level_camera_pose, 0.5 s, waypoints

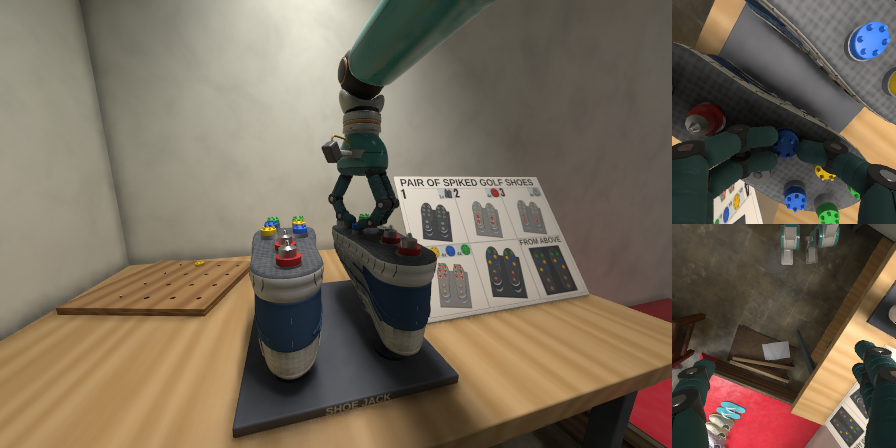R 325 -89 12, 0 100 0, -69 0 72, 126, tips 0 -75 146, 12 74 147, -12 74 147. L 40 78 374, 0 100 0, -72 0 69, 14, tips 0 19 130, 12 -13 131, -12 -13 131. Base. Head 46 11. Camera 257, 0 19 98, 100 0 0
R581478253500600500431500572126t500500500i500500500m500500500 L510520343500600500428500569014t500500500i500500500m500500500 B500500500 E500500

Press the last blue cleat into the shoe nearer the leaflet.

L510523343500600500428500569000t500482489i500515490m500515490
